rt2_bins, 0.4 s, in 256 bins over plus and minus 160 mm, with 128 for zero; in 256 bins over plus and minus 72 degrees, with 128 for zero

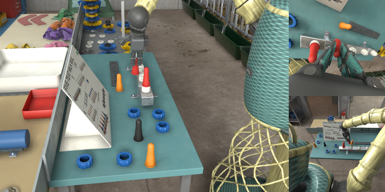R 661 -192 193, 5 -31 -95, 12 -94 31, 17. Base. Camera 639 1053 717, -1 -87 -50, -100 1 2

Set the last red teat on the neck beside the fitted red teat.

0 121 116 124 127 128 128 224 128 128 128
